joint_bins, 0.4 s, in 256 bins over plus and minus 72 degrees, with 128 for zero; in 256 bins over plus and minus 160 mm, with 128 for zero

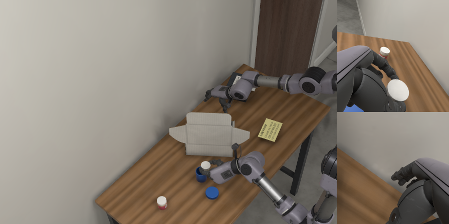R joints 60 -8 11 164 27 -164, 750 -59 64, 14 0 -99, 99 1 14, 96, tips 15 -12 123, 26 105 124, 5 106 125, -16 106 122, -40 102 103. L joints -3 9 116 154 65 -67, 534 284 128, 81 -14 -57, -9 -99 12, 22, tips 15 -20 124, 22 -69 126, 5 -45 62, -12 -42 56, -28 -40 51. Torso joints 522. Base. Camera -147 1096 1702, 48 -45 -75, -74 -67 -8

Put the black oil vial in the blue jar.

128 128 128 128 128 128 255 128 128 128 128 128 128 128 128 128 128 128 128 128 128 128 134 125 117 125 123 129 17 128 128 128 128 128 128 128 128 128 128 128 128 128 128 128 128 128 128 128
